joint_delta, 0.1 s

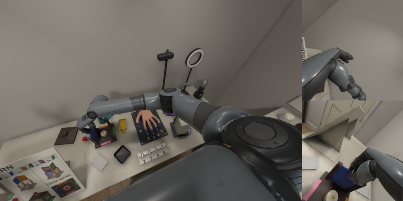R joints 60 14 -73 77 81 -42 -28, 499 202 927, -1 12 -99, -2 99 12, 0, tips 17 39 123, 24 53 124, 6 53 124, -14 43 56. L joints -41 23 59 136 -88 43 -107, 370 432 1306, 84 -53 5, -53 -81 25, 96, tips 17 13 122, 29 -106 123, 6 -107 125, -18 -107 121. Torso joints 777. Base. Head -23 51. Camera 120 -30 1526, 58 -25 -78, -40 -92 0

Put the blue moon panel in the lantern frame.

R500501500502499500503500t501506497i500496498m500496498r500500500 B500500500
